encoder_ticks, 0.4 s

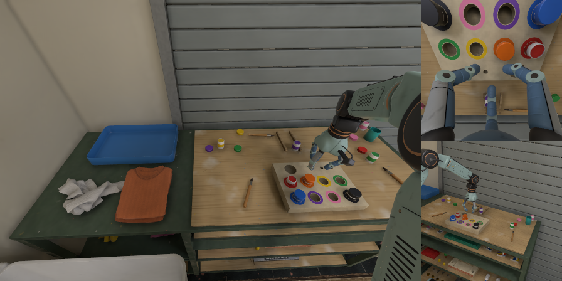R joints 25 21 91 5 58 -86, 457 -215 114, 0 -1 -100, 52 86 0, 47, tips 0 -32 147, 27 16 147, -27 16 146. Torso joints 167. Base. Camera 63 205 622, 73 -3 -69, -5 -100 0
2333,2282,3084,2108,2708,1066,47,0,-32,147,27,16,147,-27,16,146,167,0,0,2048

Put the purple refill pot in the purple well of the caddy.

2333,2281,3085,2108,2708,1066,47,0,-32,146,27,16,146,-27,16,146,167,10,-18,2050
